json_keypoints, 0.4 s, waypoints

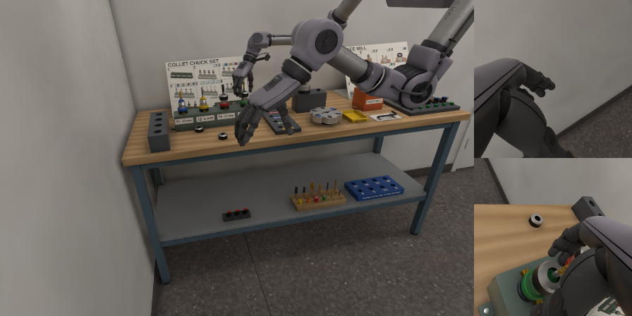R 479 -478 967, -1 -2 -100, 79 61 -2, 68, tips 15 6 124, 24 88 125, 5 88 125, -11 40 65, -27 38 59. L 569 255 1085, 0 0 -100, -100 0 0, 96, tips 15 12 123, 26 -105 124, 5 -106 125, -16 -106 122, -40 -102 103. Base. Camera 717 826 1357, -12 -86 -49, -98 17 -5
{"right": {"points": [480.3, -475.9, 1087.3, 443.9, -504.5, 968.3, 513.3, -450.9, 966.5], "thumb": [14.7, 5.5, 124.4], "index": [24.3, 88.2, 125.4], "middle": [5.0, 88.3, 125.1], "ring": [-11.3, 40.0, 64.6], "little": [-27.1, 37.6, 58.7]}, "left": {"points": [568.6, 254.7, 1205.3, 510.6, 254.8, 1085.3, 626.6, 254.8, 1085.3], "thumb": [15.0, 12.0, 123.1], "index": [25.9, -105.4, 124.4], "middle": [5.0, -106.2, 125.3], "ring": [-16.1, -106.3, 121.7], "little": [-39.7, -102.0, 103.2]}, "base": [0.0, 0.0, 0.000]}

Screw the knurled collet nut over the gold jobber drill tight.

{"right": {"points": [483.7, -462.2, 1086.5, 468.1, -504.3, 966.7, 497.1, -420.4, 966.4], "thumb": [14.8, 5.7, 124.3], "index": [24.4, 88.5, 125.3], "middle": [5.0, 88.8, 125.1], "ring": [-11.4, 40.3, 65.5], "little": [-27.2, 37.7, 59.1]}, "left": {"points": [568.8, 254.9, 1205.4, 510.8, 255.0, 1085.5, 626.8, 254.9, 1085.4]}, "base": [-0.1, 0.0, 0.000]}
